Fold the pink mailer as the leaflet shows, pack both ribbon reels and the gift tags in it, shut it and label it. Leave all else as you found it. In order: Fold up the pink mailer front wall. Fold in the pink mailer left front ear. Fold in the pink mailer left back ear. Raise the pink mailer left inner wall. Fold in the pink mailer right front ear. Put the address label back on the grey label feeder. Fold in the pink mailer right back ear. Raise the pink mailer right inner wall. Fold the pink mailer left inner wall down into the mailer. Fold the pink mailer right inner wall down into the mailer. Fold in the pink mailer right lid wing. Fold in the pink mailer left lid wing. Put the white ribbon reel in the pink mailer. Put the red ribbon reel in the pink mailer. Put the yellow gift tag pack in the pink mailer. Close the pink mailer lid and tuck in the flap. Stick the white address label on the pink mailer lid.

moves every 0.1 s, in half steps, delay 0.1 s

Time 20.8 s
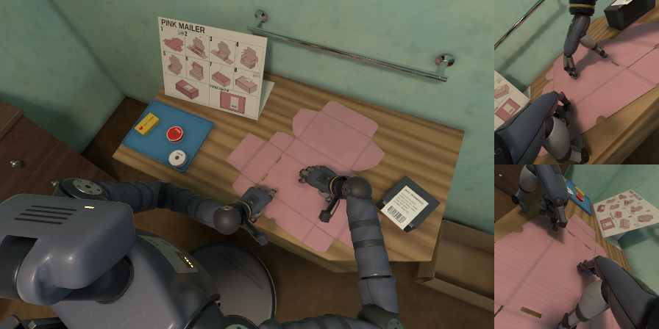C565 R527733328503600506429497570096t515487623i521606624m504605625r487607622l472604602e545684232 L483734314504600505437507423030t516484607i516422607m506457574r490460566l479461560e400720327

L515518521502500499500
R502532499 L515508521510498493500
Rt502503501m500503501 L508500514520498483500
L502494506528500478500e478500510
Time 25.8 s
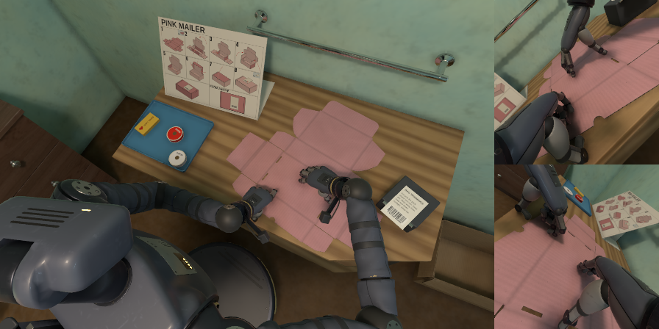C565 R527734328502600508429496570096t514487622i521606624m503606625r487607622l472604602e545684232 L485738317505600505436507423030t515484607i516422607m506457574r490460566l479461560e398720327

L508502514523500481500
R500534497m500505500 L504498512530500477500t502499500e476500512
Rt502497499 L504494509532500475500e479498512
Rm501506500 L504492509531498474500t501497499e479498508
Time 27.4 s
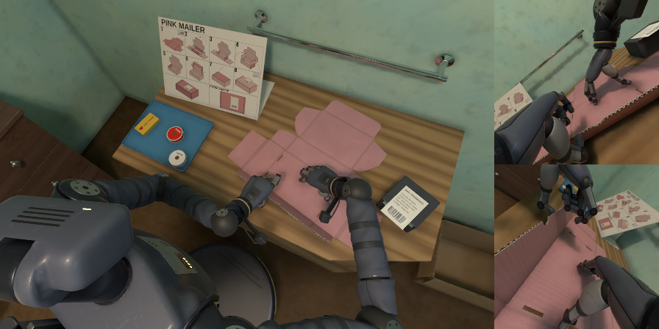C565 R527734328502600508430496571096t515486621i521606624m503609625r487607622l472604602e545684231 L492722326526591531441541430028t516482606i516422607m506457574r490460566l479461560e400718332

Rm504499502 L540500550480498517500t501500500e540480516
Rm504499502 L539508549483500514500t500501500e534480518
Rm504498502 L538514547486500512500e525484514
L534522542490500507500e517488510
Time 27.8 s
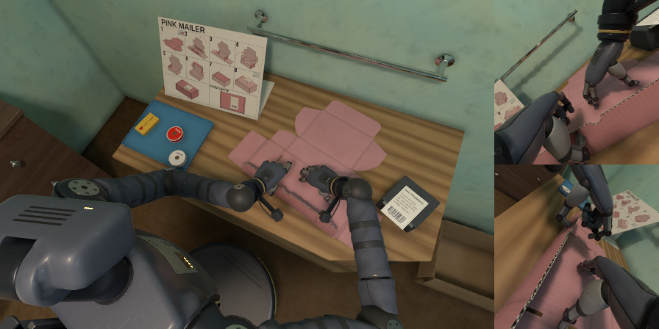C565 R527734328502600508430496571096t515486621i521606624m503609625r487607622l472604602e545684231 L500723335514597517438522425029t518483607i516422607m506457574r490460566l479461560e408714336

Rm505497502 L528522537t499500500
L517516525t498500500
Rm505496502 Lt498500500
R497532492 Lt498500500
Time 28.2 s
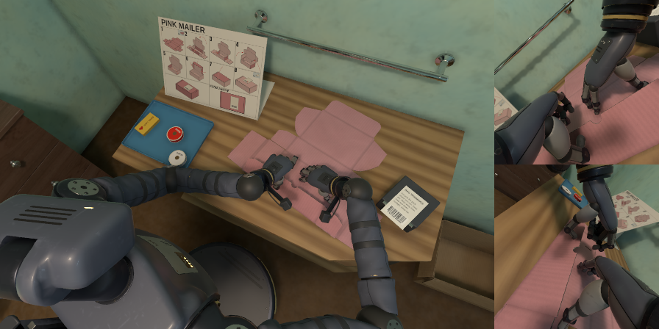C565 R527734329502600508430495571096t515486621i521606624m504609625r487607622l472604602e545684231 L504726339513598515438520425030t517484607i516422607m506457574r490460566l479461560e410713337

hold
Rm504495501 L501500502t498500500
Rt501498500 L491490491
L481482477
Rm504495502 L472484466t499499500
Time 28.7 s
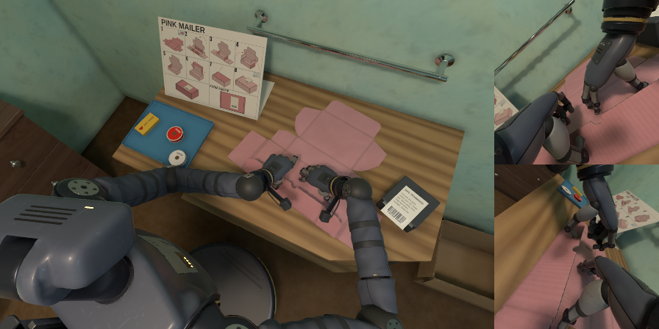C565 R527734329502600508430496571096t515485620i521606624m504608624r487607622l472604602e545684232 L502724338513598515438520424031t516485607i516422607m506457574r490460566l479461560e409713336

L469490463
Rm504495503 L470500465
Rm504494503 L475504468500502500500
L480498482502516496500
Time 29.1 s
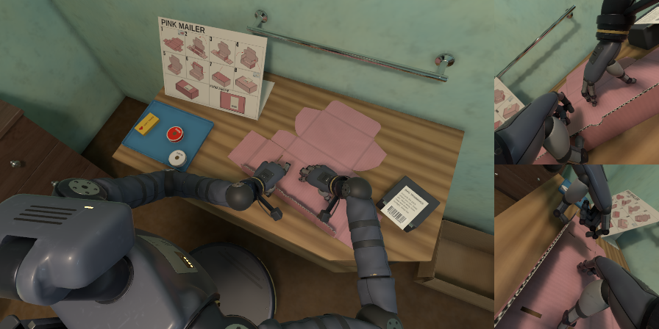C565 R527734329502600508430496571096t515484621i521606624m504608625r487607622l472604602e545684232 L496722330514598516438521425030t515484607i516422607m506457574r490460566l479461560e406716333

L482488498504528492500t501500500e454492535
Rt500500499 L482482505506534491500
Rm504493502 L485482506505536489500
L485484506505536489500
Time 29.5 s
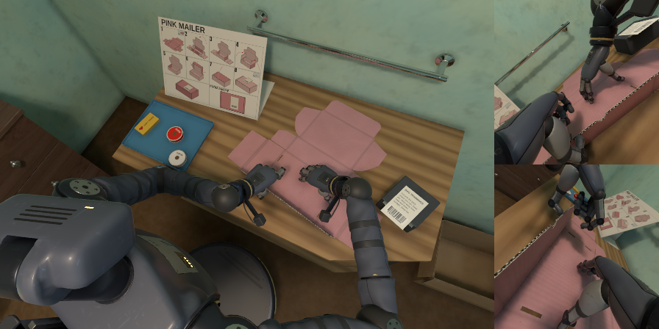C565 R527734329502600508430495571096t515485620i521606624m504607625r487607622l472604602e545684231 L492719329522596516425527439030t516484607i516422607m506457574r490460566l479461560e395713341

L482486505505536489500
Rt500499500 L480488507505536489500
Rm504493503 L480490509505536489500
Rm504492503 L480492509502536489500
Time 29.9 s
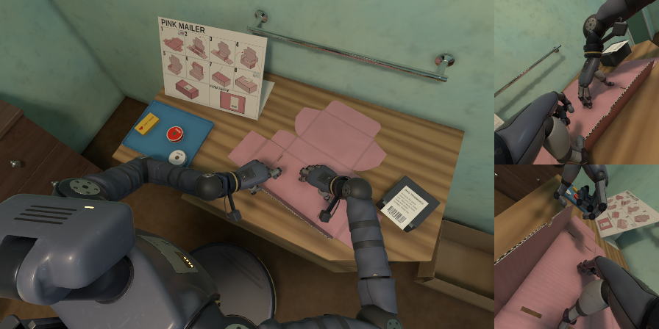C565 R527734329502600509430495571096t515485620i521606624m504607625r487607622l472604602e545684231 L488716330534593512415536462030t516484607i516422607m506457574r490460566l479461560e381708349

L480494509502536489500
L479496512505536489500
L479498512505534489500
L479500512505534489500
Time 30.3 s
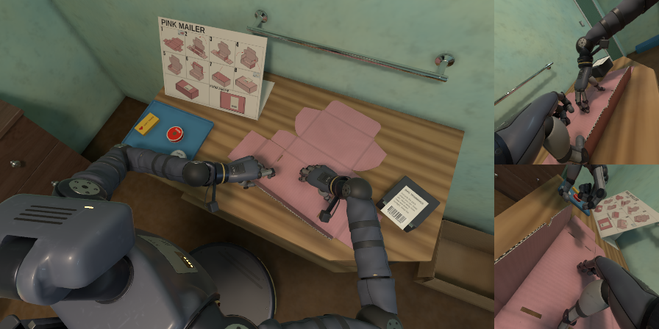C565 R527734329502600509430495571096t515485620i521606624m504607625r487607622l472604602e545684231 L483714331543590505411544487030t516484607i516422607m506457574r490460566l479461560e366698356

L478502513505536489500
L476502512503538491500
L476502512502536489500
Rm504491502 L478506510502534489500
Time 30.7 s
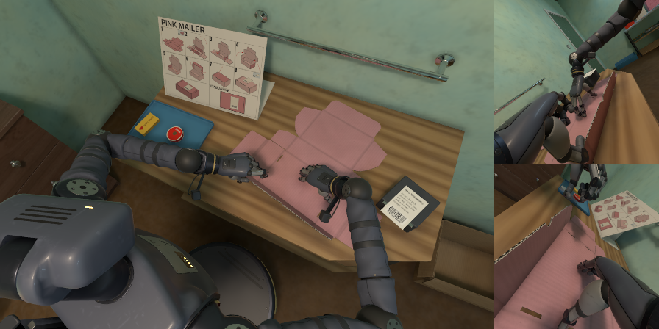C565 R527734329502600509430495571096t515484620i521606624m504607625r487607622l472604602e545684231 L478714333550586496414550512030t516484607i516422607m506457574r490460566l479461560e356683363

L480508509503532491500
L487506506503526491500
L492508506503520493500
L492512506502518496500
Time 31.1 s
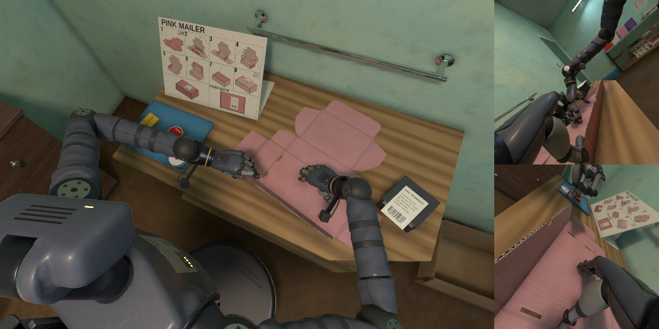C565 R527734329502600509430495571096t515484620i521606624m504607625r487607622l472604602e545684231 L474715334555582487423556530030t516484607i516422607m506457574r490460566l479461560e358663371

Rm504491503 L490512507502518496500
L488516501504522495500
L488524496505530494500e549454514
Re500498507 L488530494504534492500e550474512
